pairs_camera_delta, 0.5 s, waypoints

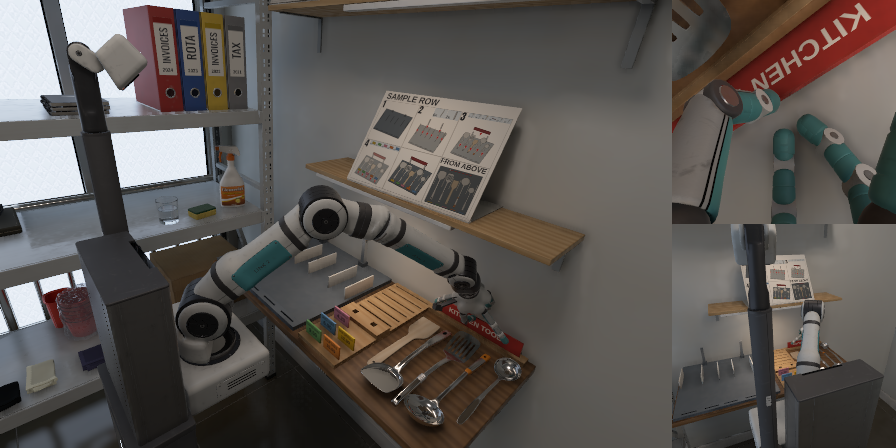R 427 268 1122, 41 58 70, 63 -74 24, 22, tips 0 -19 147, 113 -36 129, 11 15 147, -11 15 147, -111 -36 131. Base. Camera 748, 6 -91 -41

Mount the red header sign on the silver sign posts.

position x=+1 y=+32 z=+17 thumb thumb_x=+0 thumb_y=+0 thumb_z=+0 index index_x=+0 index_y=+0 index_z=+1 middle middle_x=-1 middle_y=+0 middle_z=+0 ring ring_x=+1 ring_y=-1 ring_z=+0 little little_x=-2 little_y=-1 little_z=-2 | base forward=+0 left=+0 turn_left=+0.0
